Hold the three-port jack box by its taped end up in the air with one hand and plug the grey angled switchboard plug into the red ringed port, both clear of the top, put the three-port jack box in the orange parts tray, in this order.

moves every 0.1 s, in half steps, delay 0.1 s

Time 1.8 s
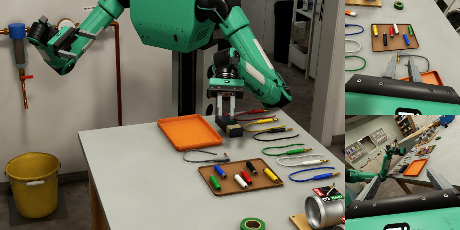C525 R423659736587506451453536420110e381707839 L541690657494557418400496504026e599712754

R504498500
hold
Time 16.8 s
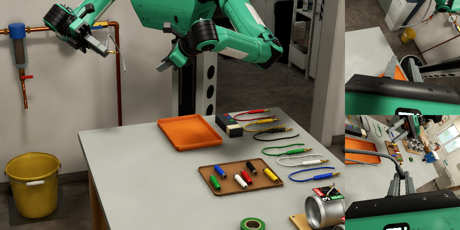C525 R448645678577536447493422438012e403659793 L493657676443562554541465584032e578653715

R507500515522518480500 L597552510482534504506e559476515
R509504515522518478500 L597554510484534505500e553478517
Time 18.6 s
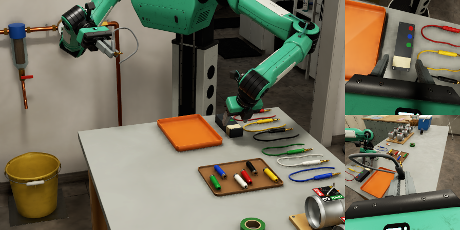C525 R453650686566536434433488427012e402674803 L551708685482582555595500531063e613646732

hold
hold
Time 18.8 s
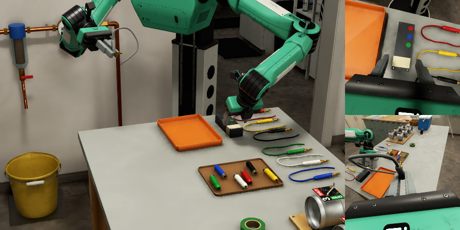C525 R454649686566536434433488427012e402674802 L551708685482582555595500531063e614646732

hold
hold
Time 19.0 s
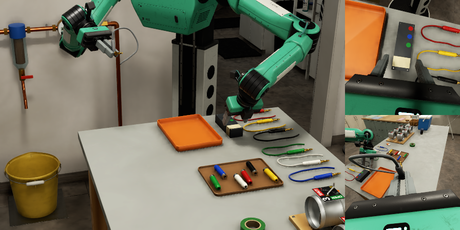C525 R453649686566536434433488427012e402674802 L551708685482582555595500531063e614646732

hold
L497508506500500500494
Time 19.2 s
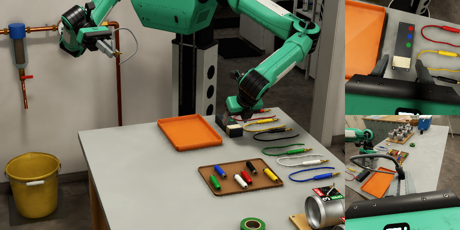C525 R453649686566536434433488427012e402674802 L551708685482582555595500531063e614646732

L497518508
L497524510
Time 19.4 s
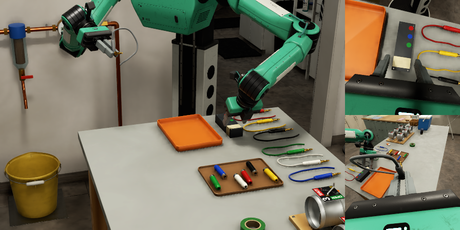C525 R453649686566536434433488427012e402674802 L551710685482582555595500531057e613646732

L497526510
L497524508
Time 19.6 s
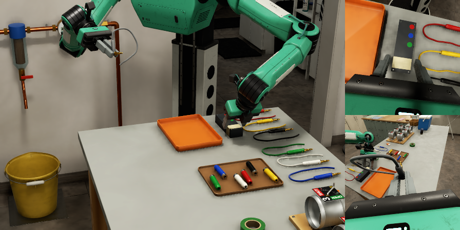C525 R453649686566536434433488427012e402674802 L551712686482582555595500531057e613647732

L499518506
L499514506
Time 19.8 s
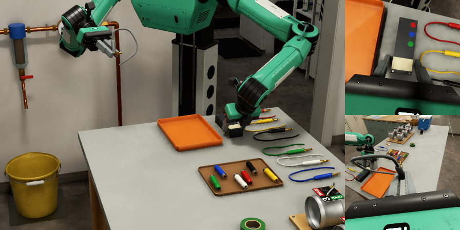C525 R453649686566536434433488427012e402674802 L551715687482582555595500531057e613648732

L500510504
hold
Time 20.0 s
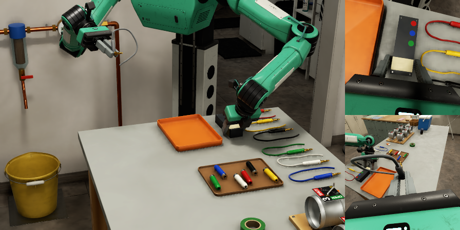C525 R453649686566536434433488427012e402674802 L551717687482582555595500531057e613649732

hold
L500498504498500500460
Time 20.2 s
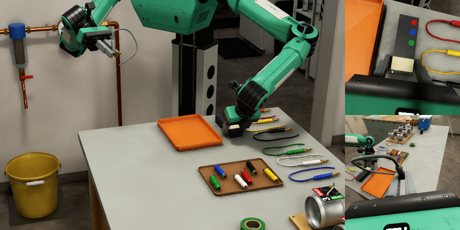C525 R453649686566536434433488427012e402674802 L551717687482582555595500531057e613649732

L500498504498500500460
L500496504500500500460
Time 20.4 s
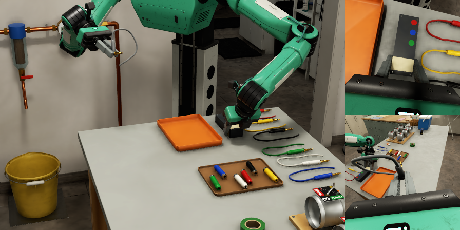C525 R453649686566536434433488427012e402674802 L551717687482582554595500531045e613649732

L500496502500500500490
L500496502500500500490
L500496504500500500490
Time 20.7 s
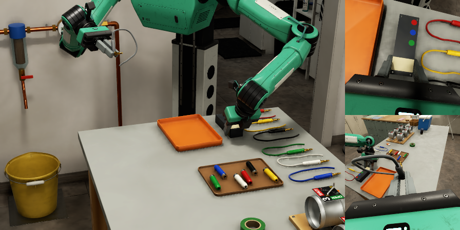C525 R453649686566536434433488427012e402674802 L551717687482582554595500531045e613649732

hold
hold
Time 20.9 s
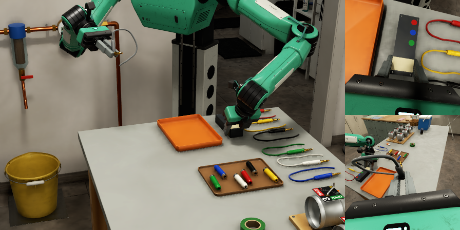C525 R453649686566536434433488427012e402674802 L551717687482582554595500531045e613649732

R500498504
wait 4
L500494502
hold
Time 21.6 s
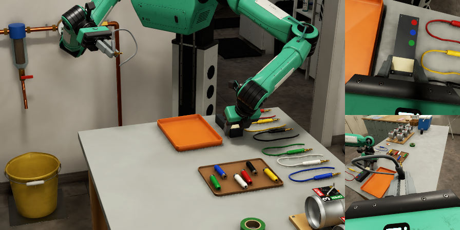C525 R454650686566536434433488427012e402674802 L551717687482582554595500531045e613649732

hold
hold
R501498506504504496500 L494478503502496500500
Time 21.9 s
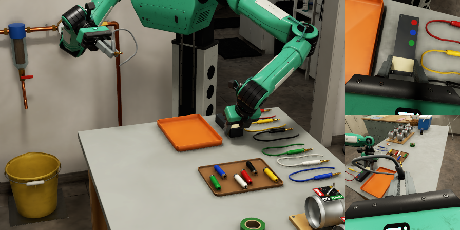C525 R454650686566536434433488427012e402674803 L551717687482582554595500531045e613649732

R503500506509508493500 L486456503502492500500
R505502508513512487500 L480436500504490500500
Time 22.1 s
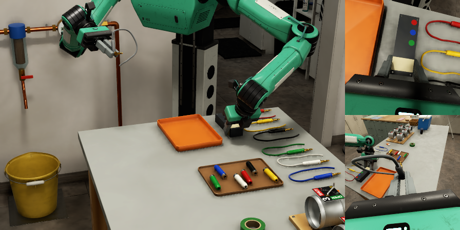C525 R454650686565536434432490428012e402674803 L550716687481582555595500532045e613649732

R507504511517514483500 L472422500506486501500
R507506513522516482500e516512501 L458418498510478501500
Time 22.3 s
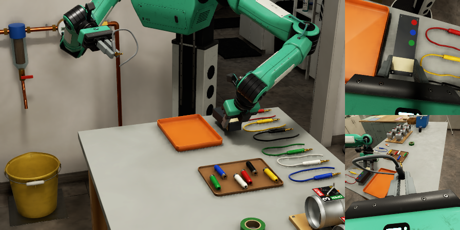C525 R454650687564537433428497430012e403675803 L548710687479581555593500536045e613647732

R507506513524518482500 L446424497512470501500
R509506513524520480500 L438442497512466503500
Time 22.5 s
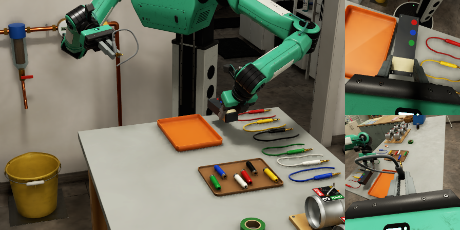C525 R455651688563538432425507435012e404677803 L544701686475579555590498543045e613646731

R507506513524520480500 L436458494512466503500
R507506513524518480500 L436470496514466503500
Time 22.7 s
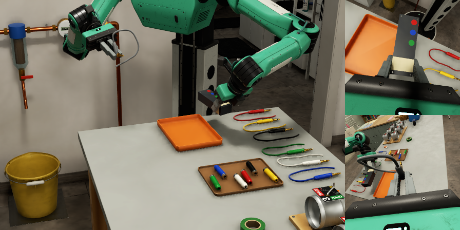C525 R456652688560540431421519442012e405678804 L537694685467577555584497554045e612646730

R509506513524518480500 L436474494514466503500
R509506513524518478500 L436476494514466503500
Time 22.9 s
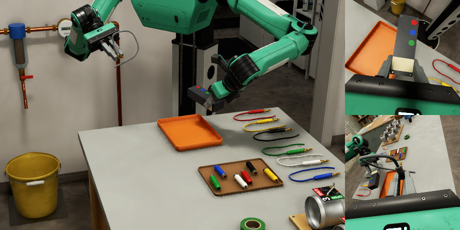C525 R457653690559542431419530450012e406679804 L530691684460574554576494564045e610647729

R509506513524520480500 L438476493514466501500
R509508513524520480500 L438476493512466501500
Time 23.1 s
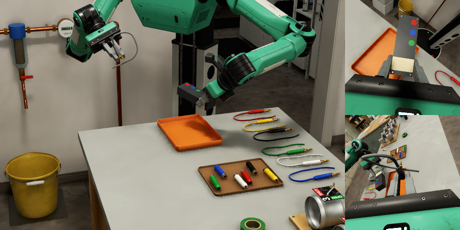C525 R458654691557544430419541458012e408680804 L523689683452571552567491573045e608648728

R509508515524518480500 L438476495512466503500
R509506515524518480500 L438478495514466503500
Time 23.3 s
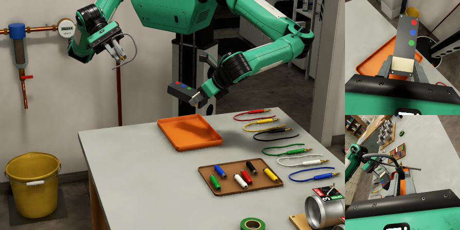C525 R459655692555546430419550469012e410682804 L517687682446568549557487581045e607649727

R509506513524518480500 L438478493514466503500
R509508513524520480500e529512494 L439476491512466503500
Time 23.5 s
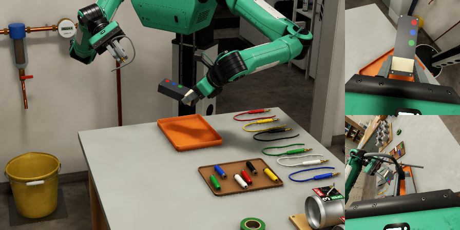C525 R460656693554548431422558479012e411683804 L510685681439566545547483587045e606650727

R507508511524520480500 L439476491512464501500e487502491
R509506511524518480500 L439476491512466501500
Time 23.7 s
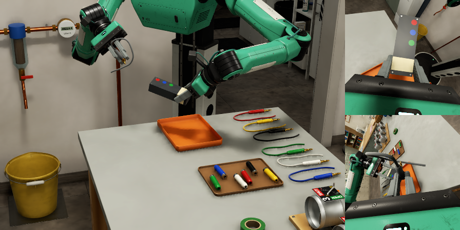C525 R461657694553550432425566491012e414684804 L503683680434563540535479591045e604651726

R507506509524518480500 L443476491512466503500
R506508503522518482500 L446480493510470503500
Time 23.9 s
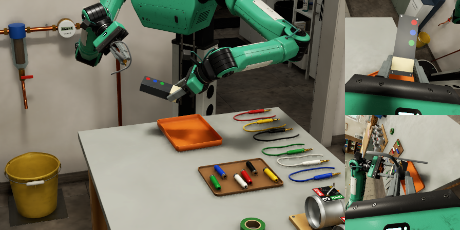C525 R462658695552553433430572502012e417685804 L497680678429561534523475594045e603651725

R506508497517514483500 L452482494510472503500
R505506490515512487500 L460484495508478503500
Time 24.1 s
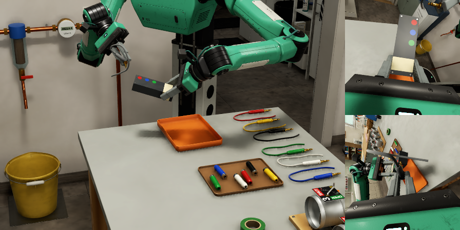C525 R462659695551555434436576513012e419685803 L491679677425560528512471595045e602651725

R501506486513510489500e501486488 L468486495506482501500
R501504488509508493500e489482489 L476488498504486500500
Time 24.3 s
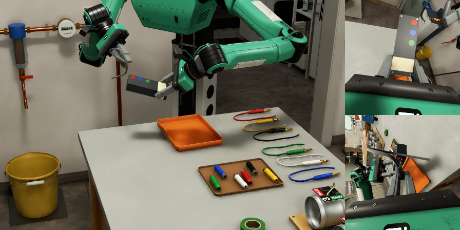C525 R463660693551556435441578521012e421685802 L486677676422558523504468595045e601652724

R499504492506506495500e487484493 L482490500504490502500
R498500496e493490493 L490492503502494502500
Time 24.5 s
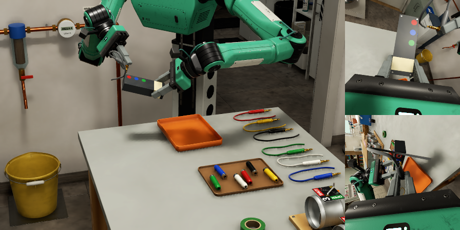C525 R463661691551557436444579526012e420683801 L483676675421558520498466594045e600652724

hold
hold
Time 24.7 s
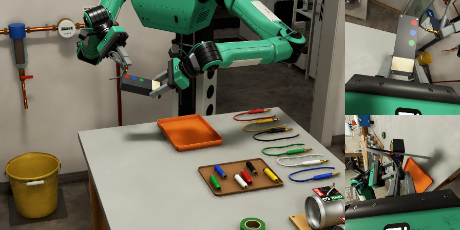C525 R463662690551557436445579527012e419682801 L482676675420557518496465594045e600652724

hold
hold
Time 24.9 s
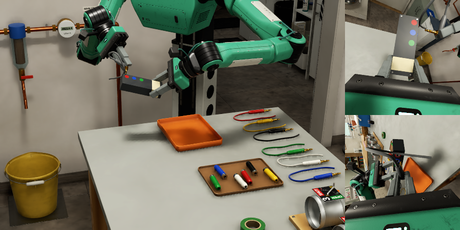C525 R463662690551557436445579527012e419682801 L482676675420557518496465594045e600652724

R486492501502498500500
R472486496504498498500
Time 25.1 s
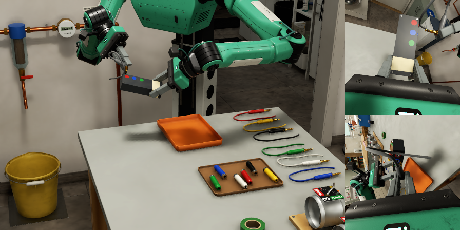C525 R463662690551557436445579527012e419682801 L482676675420557518496465594045e600652724

R464480493504496498500
R465482491504496498500
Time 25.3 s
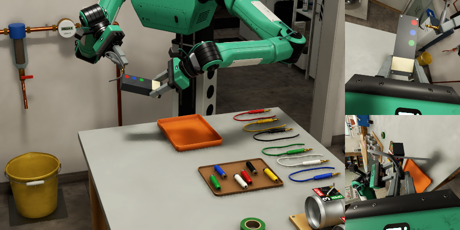C525 R459660689552558438446579528012e417680800 L482676675420557518496465594045e600652724

R477492486
R495500484502498500500
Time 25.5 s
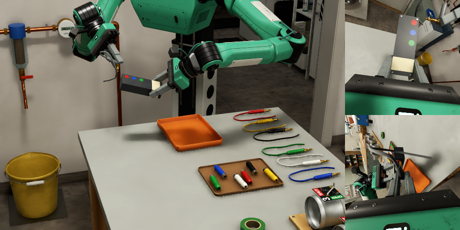C525 R456659688553559439446579529012e415677798 L482676675420557518496465594045e600652724

R519506492
R532506503
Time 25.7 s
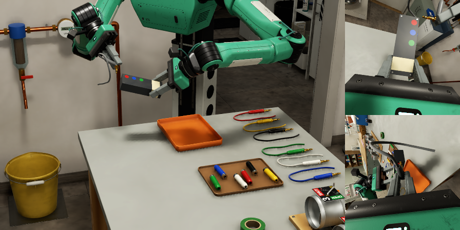C525 R456659686554559440445579529012e415676797 L482676675420557518496465594045e600652724

R533506509
R527504508
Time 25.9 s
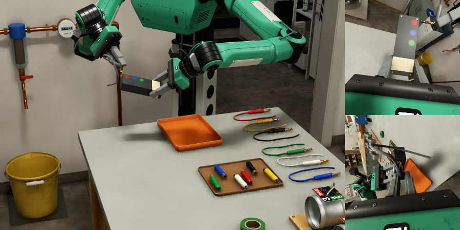C525 R460660686554559440445579529012e417676797 L482676675420557518496465594045e600652724

R513502507
hold
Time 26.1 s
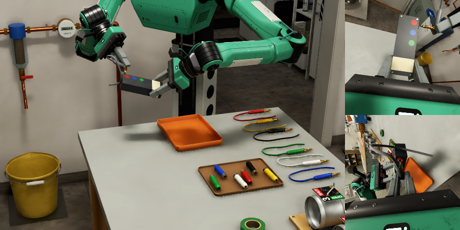C525 R463661686554560440445578529012e418677797 L482676675420557518496465594045e600652724

R500498504
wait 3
R500498502
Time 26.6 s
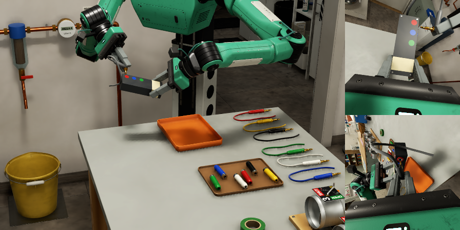C525 R463661687554559440445578529012e418677797 L482676675420557518496465594045e600652724

R500500502498502500500
R500500498
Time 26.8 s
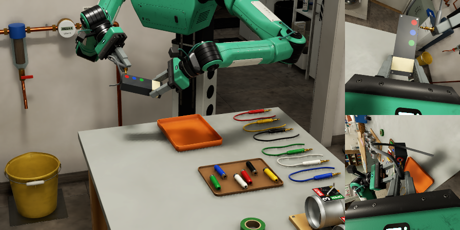C525 R463661686554559440445579529012e419677797 L482676675420557518496465594045e600652724

R500502496
R501500494
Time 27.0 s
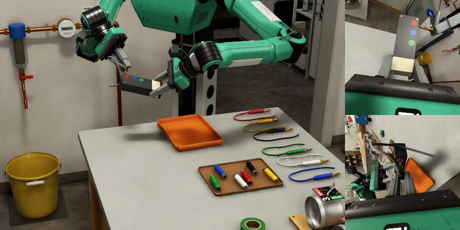C525 R463662686553559439446579529012e419678797 L482676675420557518496465594045e600652724

R501502492
R499502488
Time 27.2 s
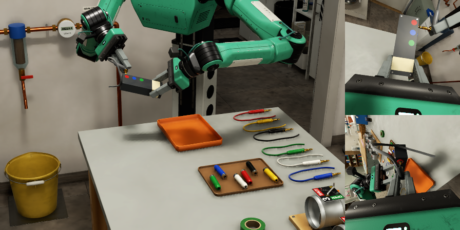C525 R463662685553559439445579529012e419677796 L482676675420557518496465594045e600652724

R499504486500498500500
R500506482500496500500
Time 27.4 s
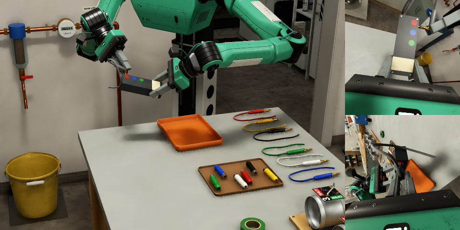C525 R463663683553559440445579529012e420676796 L482676675420557518496465594045e600652724

R498506478500496498500e499474484
R496508472504492498500e492458477
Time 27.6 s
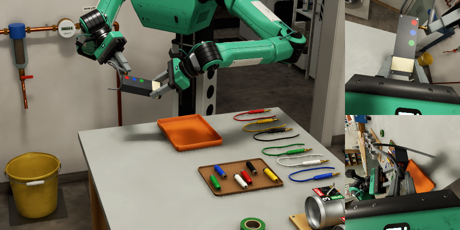C525 R463664681555559441445579528012e420675795 L482676675420558517494465593045e600652724

R495510467506488499500e499448470
R493508467506488499500
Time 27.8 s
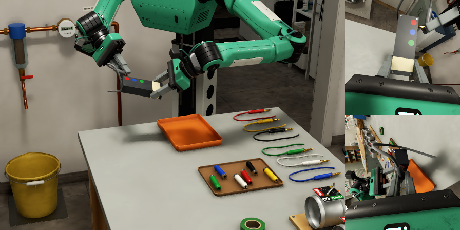C525 R463664678559560445445579527012e419671793 L483676674420558515491464593046e600651724

R494506473506492499500
R497506484
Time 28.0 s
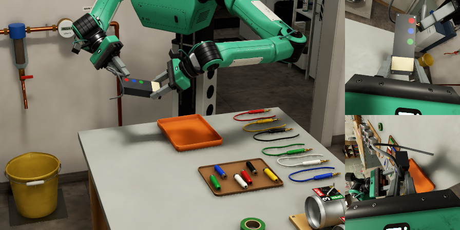C525 R463665674562560450445579526012e419666789 L482676674420559515491464593047e600651724

R499504492
hold
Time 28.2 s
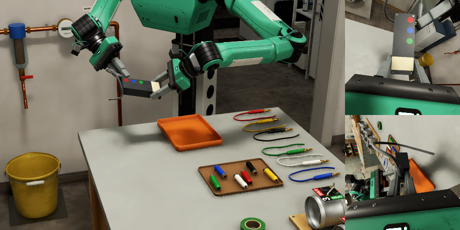C525 R463665673563561451445579526012e420663788 L482676674420559515491464593047e600651724

R496502500498506502500
R497500508496510504500
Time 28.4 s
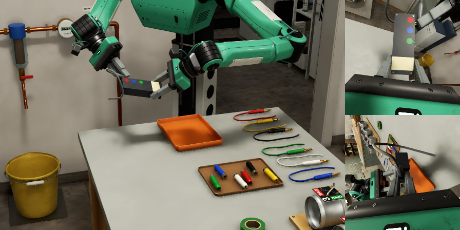C525 R463665673563560451445579526012e420663788 L482676674420559515491464593047e600651724

R498498518496514504500
R500496524494516503500
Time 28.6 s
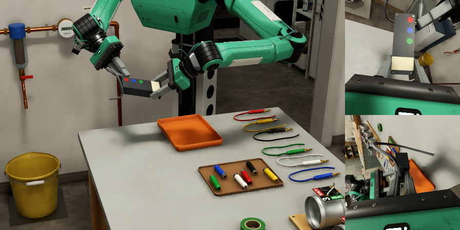C525 R463665674560561448444579527012e420665789 L482676675420558516493465593047e600651724

R502494524492514503500
R502494520494510503500
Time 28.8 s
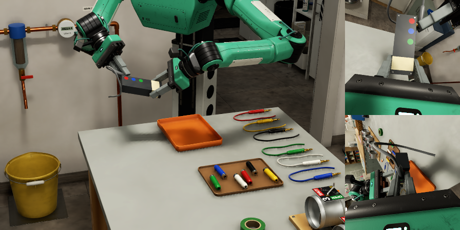C525 R463665677556560443445578529012e418668791 L482676675420558517495465594046e600652724

R503494514496508502500 L500498504500502502490
R501496510 L500498502500500500490
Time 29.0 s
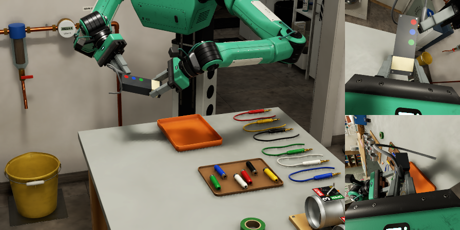C525 R463664678553560440445578529012e418671793 L482676676420557518496465594045e600652724

L500498502500500500490
hold
